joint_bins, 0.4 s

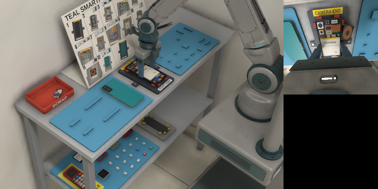R joints -9 29 9 116 -7 36 19, 486 126 36, -1 0 -100, 7 -100 0, 61. Torso joints 494. Base. Camera -348 1124 1134, 47 -55 -69, -74 -67 4

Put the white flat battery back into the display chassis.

129 123 129 129 129 132 127 123 128 128 128 128
